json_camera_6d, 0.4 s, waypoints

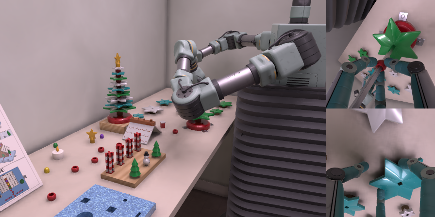R 146 -43 1564, -1 96 27, 22 26 -94, 69, tips 0 -34 147, 40 23 147, -40 23 147. L 161 -56 1203, 32 71 62, -52 68 -51, 17, tips 0 17 145, 14 -8 147, -15 -9 147. Base. Camera 455, 1 -95 -30
{"right": {"position": [0.146, -0.043, 1.564], "rotation": [0.976, -0.048, 0.211, 0.216, 0.261, -0.941], "gripper": 0.069, "thumb": [0.000, -0.034, 0.147], "index": [0.040, 0.023, 0.147], "middle": [-0.040, 0.023, 0.147]}, "left": {"position": [0.161, -0.056, 1.203], "rotation": [0.789, 0.161, -0.592, -0.523, 0.682, -0.511], "gripper": 0.017, "thumb": [0.000, 0.017, 0.145], "index": [0.014, -0.008, 0.147], "middle": [-0.015, -0.009, 0.147]}, "base": [0.000, 0.000, 0.000]}

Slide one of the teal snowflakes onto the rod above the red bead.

{"right": {"position": [0.146, -0.043, 1.564], "rotation": [0.976, -0.049, 0.211, 0.216, 0.262, -0.941], "gripper": 0.062, "thumb": [0.000, -0.024, 0.147], "index": [0.040, 0.023, 0.147], "middle": [-0.040, 0.024, 0.147]}, "left": {"position": [0.160, 0.003, 1.222], "rotation": [0.789, 0.163, -0.592, -0.524, 0.681, -0.511], "gripper": 0.002, "thumb": [-0.001, 0.013, 0.144], "index": [0.002, -0.004, 0.141], "middle": [-0.002, 0.000, 0.139]}, "base": [0.000, 0.000, 0.000]}
